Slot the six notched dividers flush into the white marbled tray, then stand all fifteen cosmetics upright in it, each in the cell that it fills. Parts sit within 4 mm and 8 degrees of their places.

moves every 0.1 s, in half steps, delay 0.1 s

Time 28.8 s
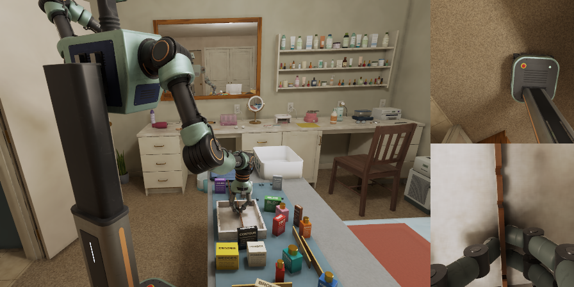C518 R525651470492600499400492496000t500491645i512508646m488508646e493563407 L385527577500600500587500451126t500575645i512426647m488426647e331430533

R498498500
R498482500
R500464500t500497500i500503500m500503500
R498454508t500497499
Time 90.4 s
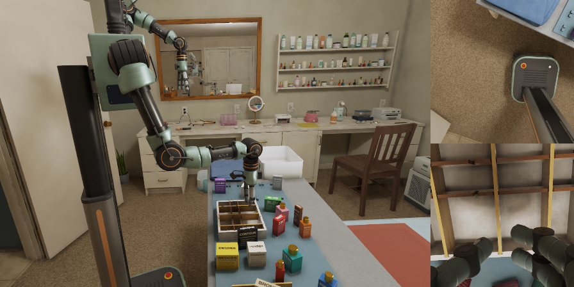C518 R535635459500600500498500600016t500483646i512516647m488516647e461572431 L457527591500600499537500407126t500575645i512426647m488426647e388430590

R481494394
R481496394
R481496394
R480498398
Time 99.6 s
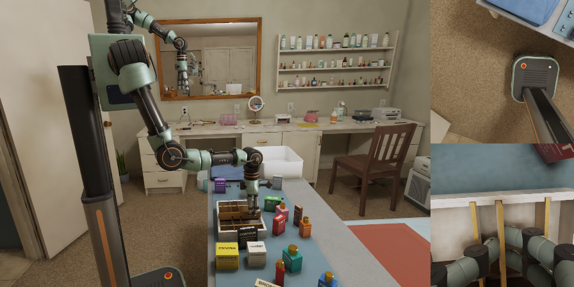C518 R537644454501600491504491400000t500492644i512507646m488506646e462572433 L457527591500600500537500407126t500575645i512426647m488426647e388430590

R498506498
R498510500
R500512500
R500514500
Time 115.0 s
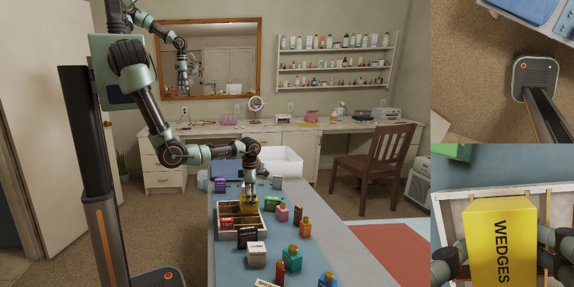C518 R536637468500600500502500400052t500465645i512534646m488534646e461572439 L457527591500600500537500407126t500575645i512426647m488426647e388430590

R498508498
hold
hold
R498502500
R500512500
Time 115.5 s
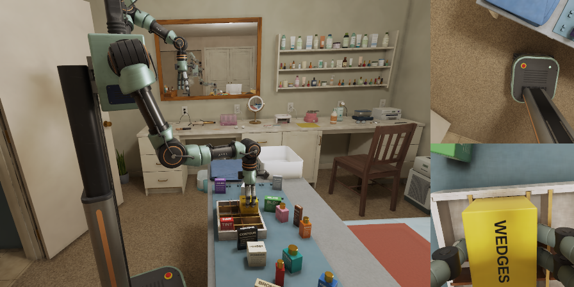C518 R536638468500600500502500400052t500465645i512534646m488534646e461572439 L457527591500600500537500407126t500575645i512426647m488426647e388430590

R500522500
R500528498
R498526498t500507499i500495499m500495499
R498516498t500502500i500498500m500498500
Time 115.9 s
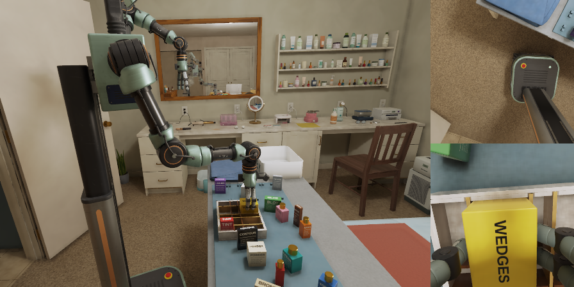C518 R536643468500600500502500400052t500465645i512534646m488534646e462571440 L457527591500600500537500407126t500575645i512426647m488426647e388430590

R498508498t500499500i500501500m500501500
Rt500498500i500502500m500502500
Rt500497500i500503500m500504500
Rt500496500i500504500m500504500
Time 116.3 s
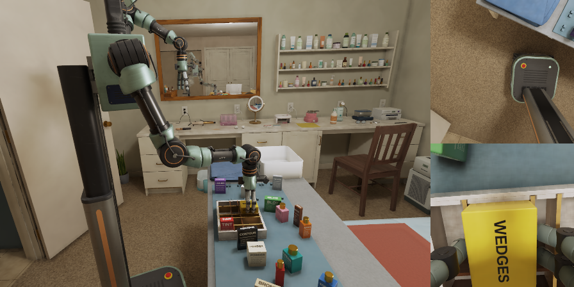C518 R536644468500600500502500400056t500463645i512536646m488536647e463571440 L457527591500600500537500407126t500575645i512426647m488426647e388430590

R498498500t500496500i500504500m500504500
R498484500
R498468498
R498462491500498500500
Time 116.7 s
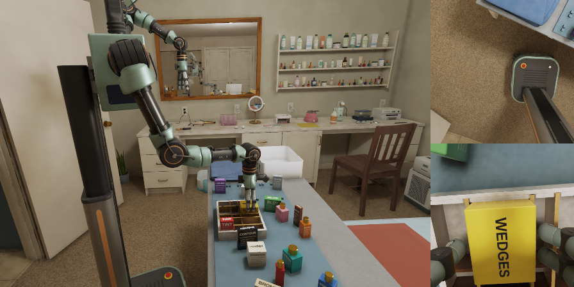C518 R536642468500600500502500400064t500459645i512540646m488540647e462571440 L457527591500600500537500407126t500575645i512426647m488426647e388430590

R496466479t500504500i500496500m500496500
R491474453500496500500t500512500i500488500m500488500
R488484430500494500500t500512500i500488500m500488500
R486490411500494500500t500512500i500488500m500488500
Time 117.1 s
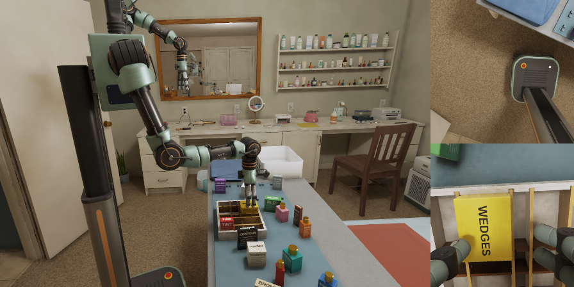C518 R535635461500600500504500400051t500466646i512533647m488534647e460572435 L457527591500600500537500407126t500575645i512426647m488426647e388430590

R483494403500492500500t500502500i500498500m500498500
R482496400500492502500t500506499i500496499m500495499
R483498403500492500500t500501500i500499500m500499500
R484500407500492500500t500504499i500497499m500497499
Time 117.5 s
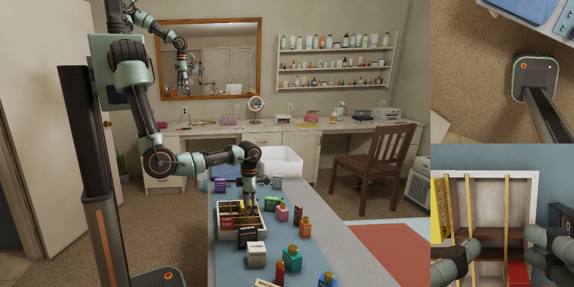C518 R531633441500600500509500400036t500473645i512526646m488526646e457571416 L457527591500600500537500407126t500575645i512426647m488426647e388430590

R485500413500492500500t500502500i500498500m500498500
R490500431500494500500i500499500m500499500
R492502449t500505499i500497500m500497500
R495502474500498500500t500501500i500500501m500500501
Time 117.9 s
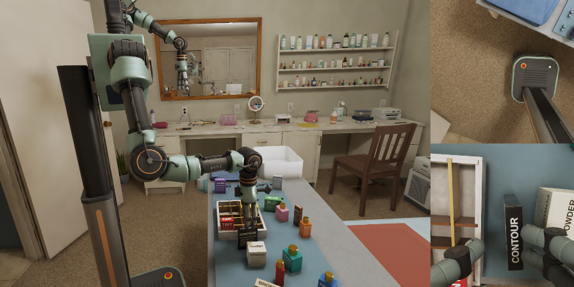C518 R529633424500600500515500401031t500476645i512524646m488524646e454565398 L457527591500600500537500407126t500575645i512426647m488426647e388430590

Rt500503500i500498500m500497500
R498500500t500498501i500500501m500499500
hold
R498504500
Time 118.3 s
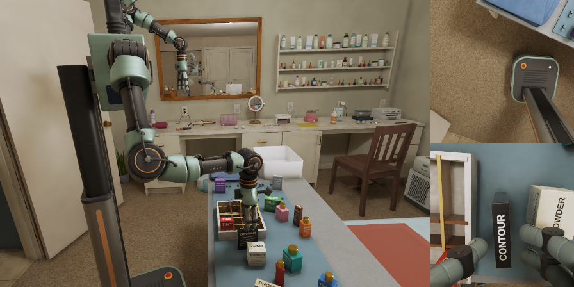C518 R528633422500600500515500401029t500477645i512523647m488522646e454564394 L457527591500600500537500407126t500575645i512426647m488426647e388430590

R498516500
R498528502t500504500i500495499m500496500
R498534502t500505500i500494499
R500532500t500505500i500494500m500496500
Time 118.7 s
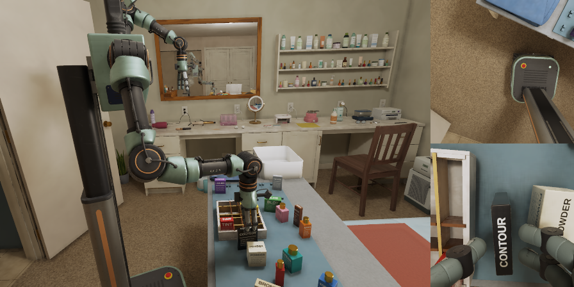C518 R528637422500600500515500401026t500478645i512521647m488521646e454565396 L457527591500600500537500407126t500575645i512426647m488426647e388430590

R498520500t500505500i500495500m500496500
Rt500505500i500495500m500496500
Rt500505500i500495500m500496500
Rt500501500i500498500m500496500
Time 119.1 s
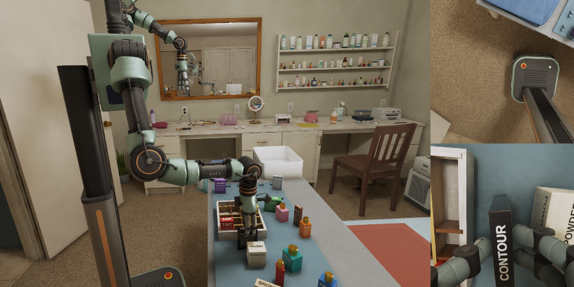C518 R528640423500600500515500401015t500484646i512516647m488516646e454566398 L457527591500600500537500407126t500575645i512426647m488426647e388430590

Rt500502499m500499500
Rt500505498i500496498m500497499
Rt500509496i500494497m500495498
R500498500502500500500t500509496i500493497
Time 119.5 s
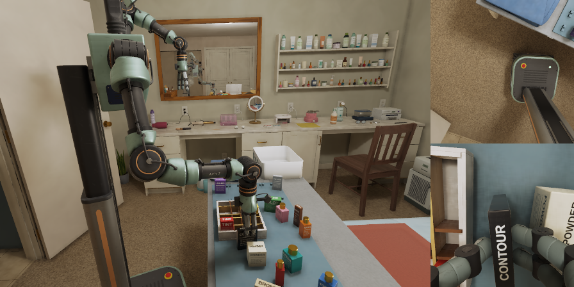C518 R528640422500600500515500401014t500484646i512515647m488516647e454566398 L457527591500600500537500407126t500575645i512426647m488426647e388430590

R500482500t500509497m500494498
R500460502
R500442512500502500500
R503430525
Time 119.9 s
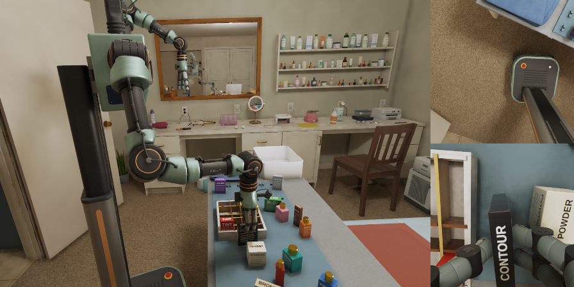C518 R528634423500600500515500401013t500485645i512515646m488515647e454565396 L457527591500600500537500407126t500575645i512426647m488426647e388430590

R509436545500504500500
R513446564500506500500
R516460583500510500500
R518472591500510500500
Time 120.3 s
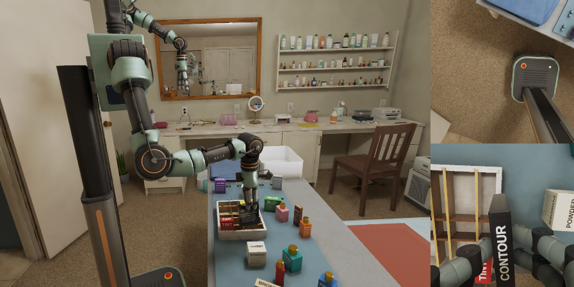C518 R531621434500600500511500401013t500485645i512515646m488515647e457566400 L457527591500600500537500407126t500575645i512426647m488426647e388430590

R519486598500510500500
R518500591500510500500
R513514568
R508524542500504500500
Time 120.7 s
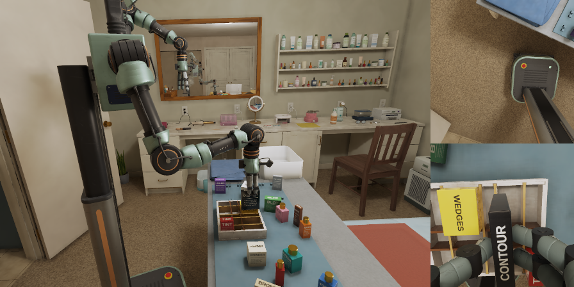C518 R535619455500600500504500400013t500485645i512515646m488515647e462571425 L457527591500600500537500407126t500575645i512426647m488426647e388430590

R503530517
R500532502
R496534497
R496532497
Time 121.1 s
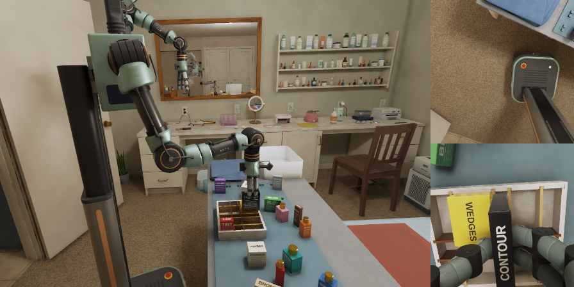C518 R536625457500600500503500400013t500485645i512515646m488515647e462572429 L457527591500600500537500407126t500575645i512426647m488426647e388430590

R498520500
hold
hold
hold
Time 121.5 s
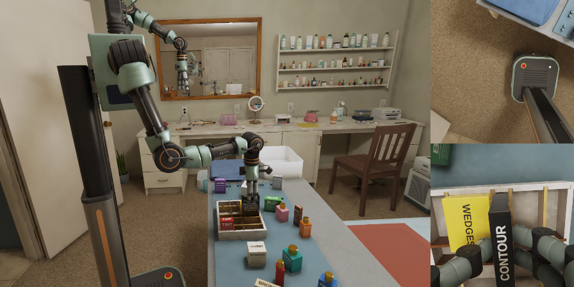C518 R536628458500600500503500400013t500485645i512515646m488515647e461572429 L457527591500600500537500407126t500575645i512426647m488426647e388430590

hold
R498504498500502502500
R500508498497504504500
R500510498
R500512500
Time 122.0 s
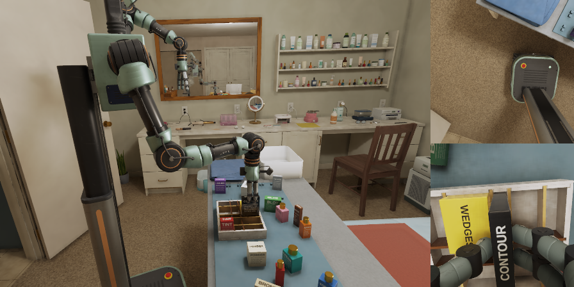C518 R536629457498600499501499400013t500485645i512515646m488515647e462572430 L457527591500600500537500407126t500575645i512426647m488426647e388430590

R498512498
R498512498
R498510498
hold
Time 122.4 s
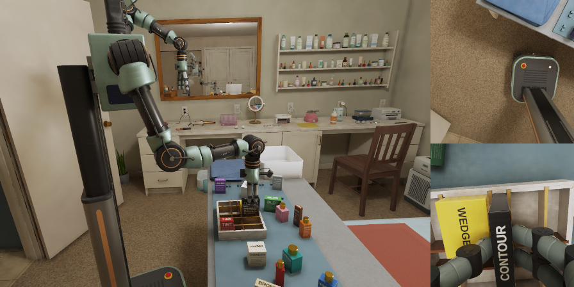C518 R536632457498600499501499400013t500485645i512515646m488515647e462572430 L457527591500600500537500407126t500575645i512426647m488426647e388430590

hold
R498502500
R498512500498500500500i500494498m500493497
R498522498
R498526500498500500500
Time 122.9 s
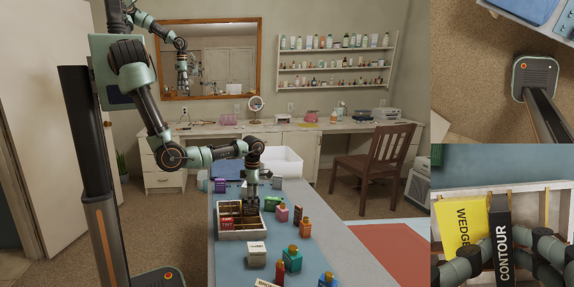C518 R536633457498600498501498400013t500485645i512515646m488515646e462572431 L457527591500600500537500407126t500575645i512426647m488426647e388430590

R498526500t500506498i500495499m500495499
R498518500t500502499i500498499m500498499
R498510498t500499500i500501500m500501500
Rt500498500i500502500m500502500
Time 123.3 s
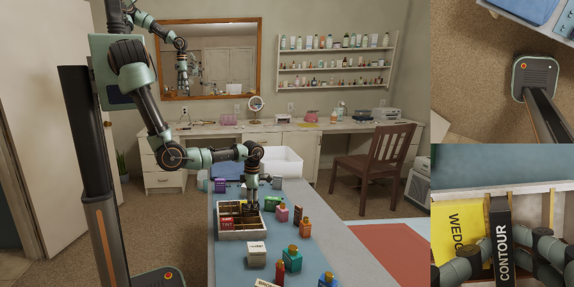C518 R536638457498600497501497400014t500484646i512515647m488516646e462572432 L457527591500600500537500407126t500575645i512426647m488426647e388430590

Rt500497500i500503500m500503500
Rt500496500i500504500m500504500
R500498500t500496500m500503500
R500480500
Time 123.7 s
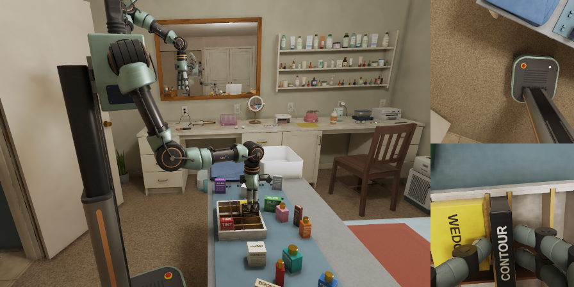C518 R536638457499600497501497400020t500481646i512518647m488518646e462572432 L457527591500600500537500407126t500575645i512426647m488426647e388430590

R499462496500502500500t500496500i500503500m500503500
R498462481500504500500t500493500i500507500m500507500
R497470463500506500500
R498482432500510500500
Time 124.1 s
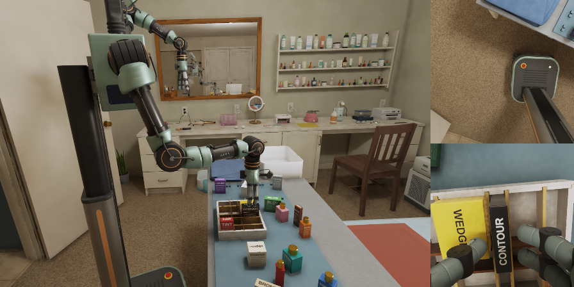C518 R536632456499600497500497400029t500476646i512522647m488522647e462572430 L457527591500600500537500407126t500575645i512426647m488426647e388430590

R497490405502512500500t500498500
R498494391502514500500
R499496385502516498500
R499500385500518498500
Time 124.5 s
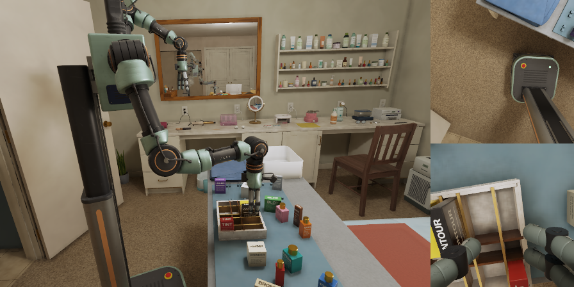C518 R536628438499600498491498400038t500472646i512527647m488527647e461569412 L457527591500600500537500407126t500575645i512426647m488426647e388430590

R499500385500518500500
R498500391500516500500
R498502389500516498500
R498506389502516498500
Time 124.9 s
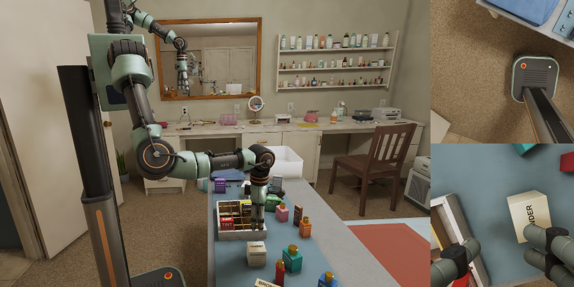C518 R535628413499600499478498402038t500472646i512527647m488527647e461559390 L457527591500600500537500407126t500575645i512426647m488426647e388430590

R498506389502516500500
R496508389500516500500
R496510389500516498500
R497514393500516498500
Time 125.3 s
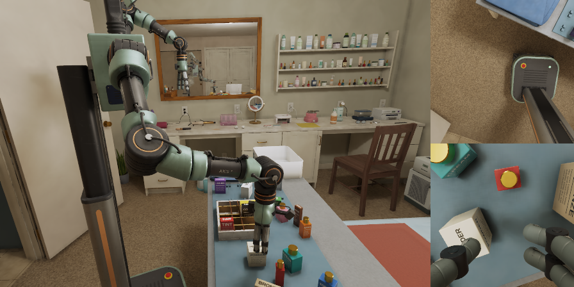C518 R535629389499600500466500406038t500472646i512527647m488527647e461547376 L457527591500600500537500407126t500575645i512426647m488426647e388430590

R499518398500514498500
R496522422498510500500
R497522446498508500500
R497516477
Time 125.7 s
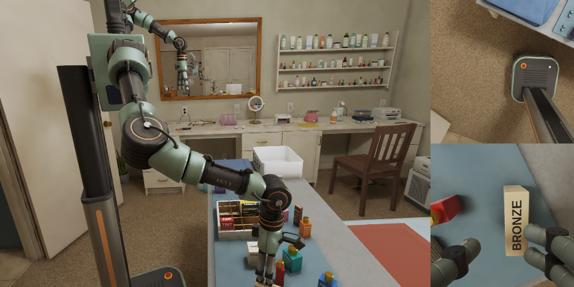C518 R535633368500600500457500410038t500472646i512527647m488527647e463542372 L457527591500600500537500407126t500575645i512426647m488426647e388430590

R497506493
hold
hold
hold
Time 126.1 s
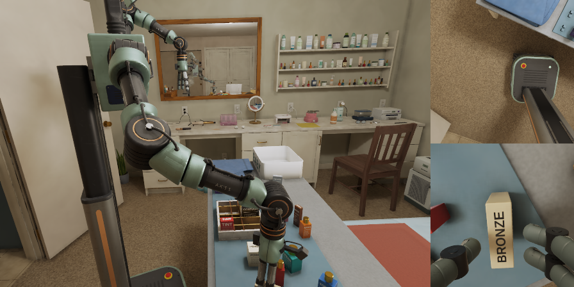C518 R535635365500600500455500410038t500472646i512527647m488527647e463542372 L458527591500600500537500407126t500575645i512426647m488426647e388430590

hold
R500500502
hold
hold
hold
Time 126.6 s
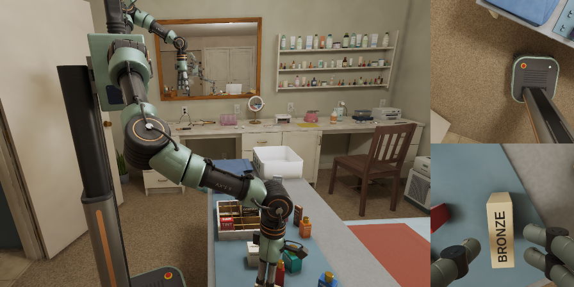C518 R535634365500600500456500410038t500472646i512527647m488527647e463542373 L458527591500600500537500407126t500575645i512426647m488426647e388430590

R498516502
R500530502t500505500i500495500m500496500
R501534504m500495500
R500532502t500506500i500495500m500495500
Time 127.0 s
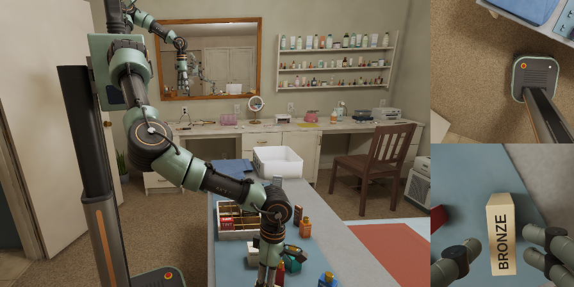C518 R535638365500600500456500410034t500474646i512525647m488525647e464545375 L457527591500600500537500407126t500575645i512426647m488426647e388430590

R498520502t500506500i500495500m500495500
R498508500t500506500i500495500m500495500
Rt500506500i500495500m500495500
R498500500500502498500t500501500i500499500m500499500
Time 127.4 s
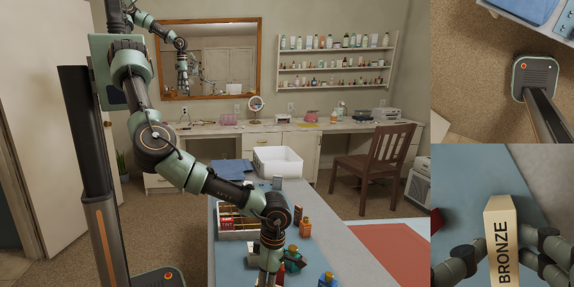C518 R535642366500600500456500410022t500481646i512520647m488520647e465548378 L457527591500600500537500407126t500575645i512426647m488426647e388430590

Rt500504498i500497499m500497499
R498502500500500500500t500508497i500494498m500495498
Rt500510496i500493497m500493497
R498496500m500494498
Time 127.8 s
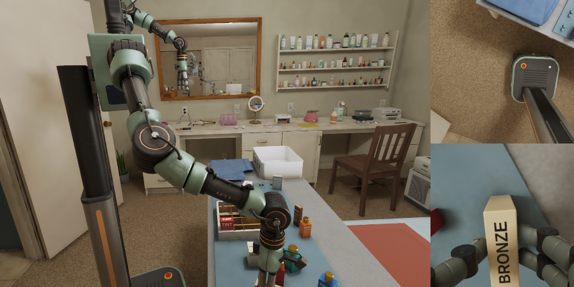C518 R535642366500600500455500411021t500481646i512519647m488520647e465548378 L457527591500600500537500407126t500575645i512426647m488426647e388430590

R498478500i500492498m500493498
R498456502
R500430512500498500500
R498418528500494500500
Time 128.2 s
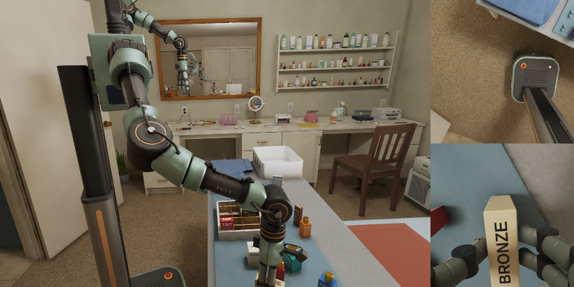C518 R535635366500600500455500411021t500482645i512519647m488519646e464544374 L458527591500600500537500407126t500575645i512426647m488426647e388430590

R498424551500490500500
R496444569502488500500
R499466586502484500500
R500486598500480500500
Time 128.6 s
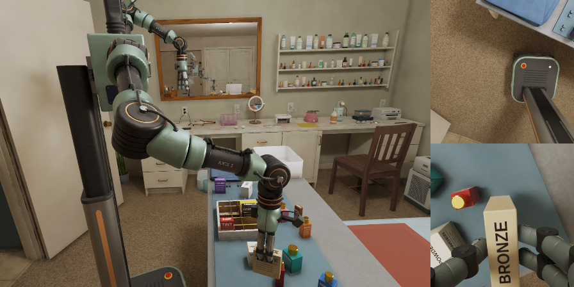C518 R535621378501600500462500407021t500482645i512519647m488519646e462533366 L457527591500600500537500407126t500575645i512426647m488426647e388430590

R500496608500478500500
R499502612500478500500
R499506614502478500500
R499508614502478500500
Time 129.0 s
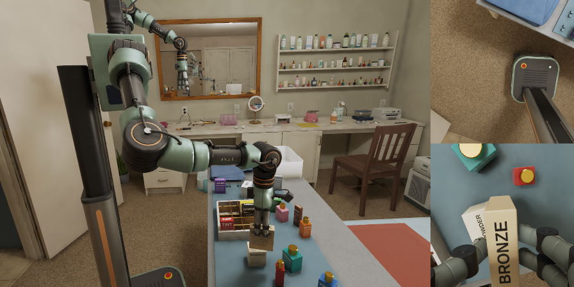C518 R536620401500600500478500402021t500482645i512519647m488519646e461545374 L458527591500600500537500407126t500575645i512426647m488426647e388430590

R499512612500480500500
R500518610500480500500
R498524608500478500500
R499530596500480500500
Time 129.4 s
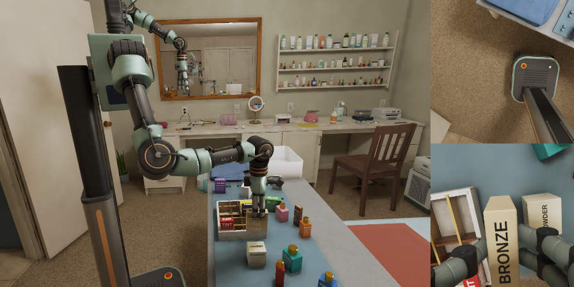C518 R536623425500600500493500400021t500482645i512519647m488519646e462561394 L457527591500600500537500407126t500575645i512426647m488426647e388430590

R498536571500486500500
R498534540500492498500
R498522518
hold
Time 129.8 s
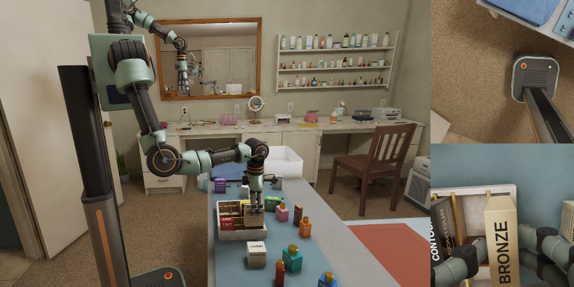C518 R536630439500600500503500400021t500482645i512519647m488519646e461569411 L457527591500600500537500407126t500575645i512426647m488426647e388430590

R499502496
hold
hold
hold
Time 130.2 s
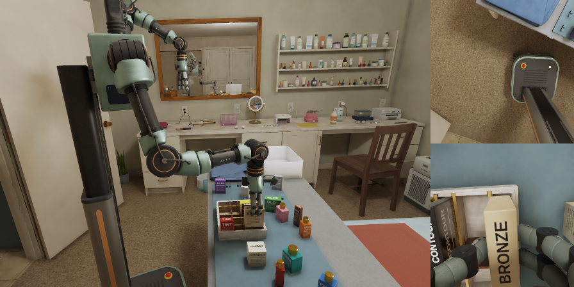C518 R537630438501600500503500400021t500482645i512519647m488519646e461569412 L457527591500600500537500407126t500575645i512426647m488426647e388430590

R498504500498502500500
R498508500496504499500
R498510500496502497500
R498510500
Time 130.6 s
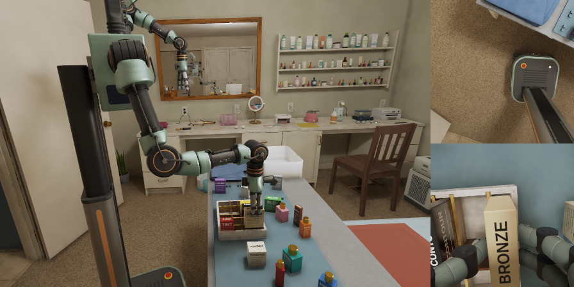C518 R537631439501600499501499400021t500482645i512519647m488519646e461569413 L457527591500600500537500407126t500575645i512426647m488426647e388430590

R498512500
R498514498
R498512498
hold
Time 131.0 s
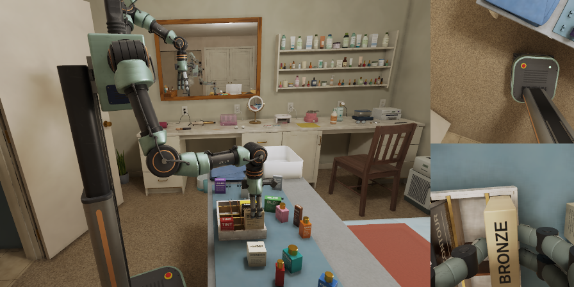C518 R537633438502600498501498400021t500482645i512519647m488519646e460570413 L457527591500600500537500407126t500575645i512426647m488426647e388430590

R498502500
hold
hold
R498512500
R498522500498500500500
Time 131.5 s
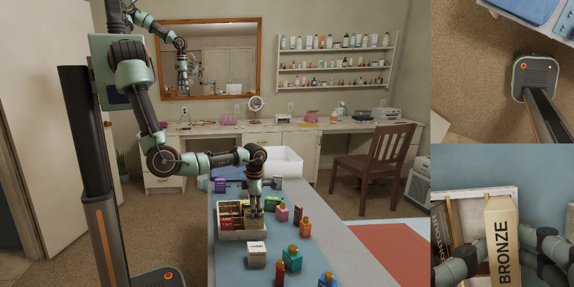C518 R536634438502600498501498400021t500482645i512519647m488519646e460570414 L457527591500600500537500407126t500575645i512426647m488426647e388430590

R498528500
R498526500t500507498i500494498m500495499
R500516500t500502499i500498499m500498499
R500508500t500499500i500501500m500501500
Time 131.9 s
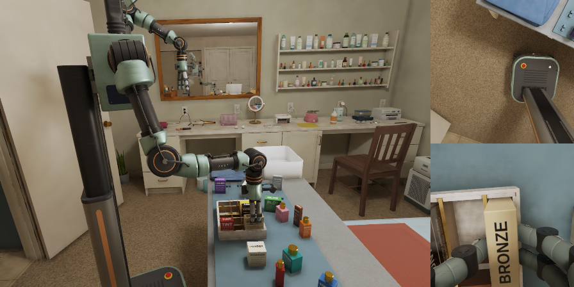C518 R536639438502600497501497400021t500481646i512519647m488520647e460570416 L457527591500600500537500407126t500575645i512426647m488426647e388430590

Rt500498500i500502500m500502500
Rt500497500i500503500m500503500
Rt500496500i500504500m500504500
R498498498t500495500i500504500
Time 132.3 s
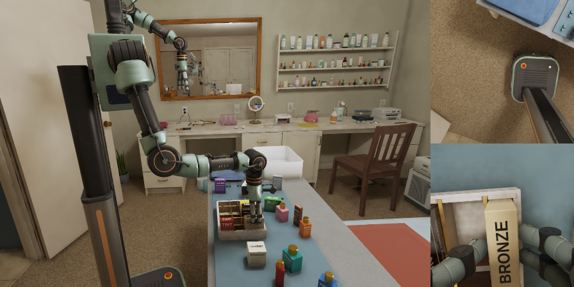C518 R537640439502600497501497400026t500478646i512522647m488522647e460570416 L457527591500600500537500407126t500575645i512426647m488426647e388430590

R498484498t500497500
R498468498t500496500i500503500m500502500
R498462491t500489500i500510500m500510500
R496464481t500486500i500514500m500514500
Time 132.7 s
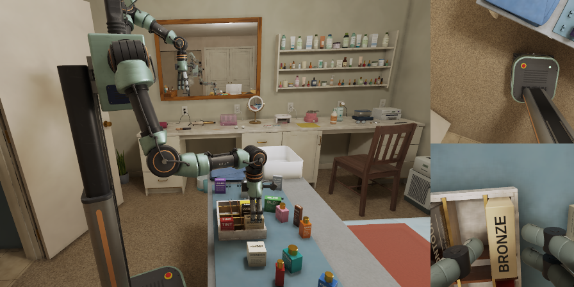C518 R537635438502600497501497400035t500473646i512526647m488525647e460570415 L457527591500600500537500407126t500575645i512426647m488426647e388430590

R493474454502502502500
R492484429
R492498411
R491510402504500501500
